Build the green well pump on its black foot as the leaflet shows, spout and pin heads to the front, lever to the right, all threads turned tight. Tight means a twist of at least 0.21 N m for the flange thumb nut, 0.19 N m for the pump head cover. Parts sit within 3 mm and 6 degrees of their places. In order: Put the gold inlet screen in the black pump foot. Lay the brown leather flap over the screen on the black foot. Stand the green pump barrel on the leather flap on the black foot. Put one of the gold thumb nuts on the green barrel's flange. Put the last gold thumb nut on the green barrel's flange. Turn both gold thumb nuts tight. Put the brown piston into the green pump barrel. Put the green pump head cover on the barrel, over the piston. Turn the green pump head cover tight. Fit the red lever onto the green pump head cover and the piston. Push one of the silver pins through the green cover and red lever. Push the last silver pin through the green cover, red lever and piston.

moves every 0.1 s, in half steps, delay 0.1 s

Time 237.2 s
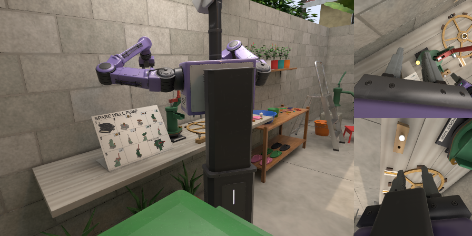C513 R531581575503599514411496544037e596478586 L453507596498586551600500504040e414499505

R497608456435572539500
R492596470451556534500
R493574483471536523500
R494552491
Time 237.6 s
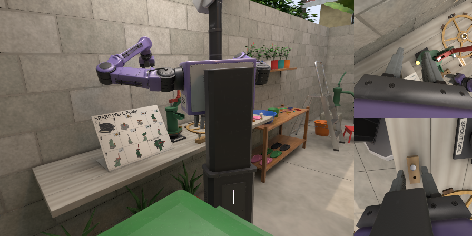C513 R531597569484598485432499573037e606494592 L453507596498586551600500504040e414499505

R497530498494508505500
hold
hold
hold
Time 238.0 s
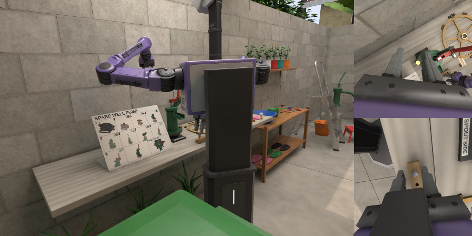C513 R530601569481597483434500575037e607497593 L452507596498586551600500504040e414499505

hold
R500504500
R500508500e503512502
R500518500
R500524500500498503500
